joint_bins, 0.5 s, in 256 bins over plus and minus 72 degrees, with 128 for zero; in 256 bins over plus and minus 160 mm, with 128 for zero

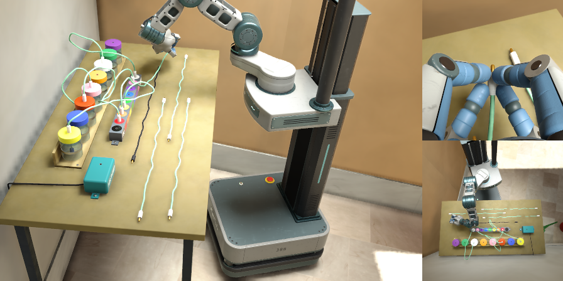R joints 56 -45 49 102 64 35 -149, 392 -446 88, -45 -67 -60, -35 74 -57, 16, tips 0 -16 155, 13 0 153, 0 19 156, -19 0 156. Torso joints 581. Base. Camera 734 1453 1049, -23 -76 -61, -97 24 6

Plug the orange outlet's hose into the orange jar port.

122 128 122 128 134 135 123 1 128 128 128 128 128 128 128 128 128 128 128 128 128 128 128 128
